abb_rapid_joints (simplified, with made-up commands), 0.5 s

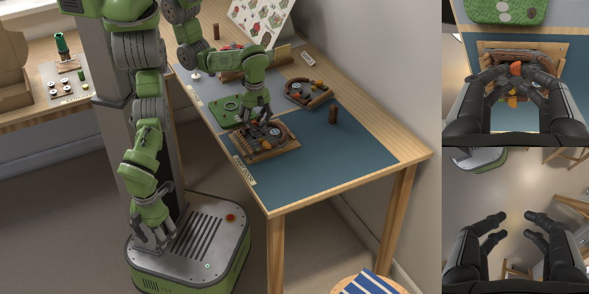R joints 66 -48 89 72 60 -148 8, 208 -478 888, 0 0 -100, 97 -24 0, 29, tips 18 -22 146, 18 23 147, -18 23 146, -18 -23 146. L joints -25 -43 45 113 116 153 5, 280 103 825, 0 0 -100, 72 69 0, 17, tips 19 16 146, 18 -17 146, -18 -11 145, -18 11 145. Torso joints 685. Base. Camera 726 -1140 1915, -32 67 -67, 93 37 -7
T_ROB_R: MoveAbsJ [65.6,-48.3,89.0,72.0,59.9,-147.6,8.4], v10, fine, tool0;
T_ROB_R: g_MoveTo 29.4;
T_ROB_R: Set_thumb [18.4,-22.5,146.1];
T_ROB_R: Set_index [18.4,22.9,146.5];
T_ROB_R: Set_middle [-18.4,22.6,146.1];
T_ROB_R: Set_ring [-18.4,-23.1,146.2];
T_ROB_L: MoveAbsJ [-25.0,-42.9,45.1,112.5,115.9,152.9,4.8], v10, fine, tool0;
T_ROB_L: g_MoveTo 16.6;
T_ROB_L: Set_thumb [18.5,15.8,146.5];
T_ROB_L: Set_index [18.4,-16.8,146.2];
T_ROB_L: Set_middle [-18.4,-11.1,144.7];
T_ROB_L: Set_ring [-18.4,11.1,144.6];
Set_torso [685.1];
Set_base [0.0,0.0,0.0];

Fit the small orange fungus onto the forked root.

T_ROB_R: g_MoveTo 29.5;
T_ROB_R: Set_thumb [18.4,-22.2,146.1];
T_ROB_R: Set_index [18.4,23.0,146.5];
T_ROB_R: Set_middle [-18.4,21.9,146.1];
T_ROB_R: Set_ring [-18.4,-23.1,146.1];
T_ROB_L: MoveAbsJ [-23.3,-43.7,42.2,115.1,118.5,149.9,4.2], v30, fine, tool0;
T_ROB_L: g_MoveTo 2.0;
T_ROB_L: Set_thumb [18.5,12.3,144.8];
T_ROB_L: Set_index [18.4,-12.1,144.6];
T_ROB_L: Set_middle [-18.4,-11.4,144.4];
T_ROB_L: Set_ring [-18.4,11.9,144.4];
Set_base [0.1,0.0,0.0];
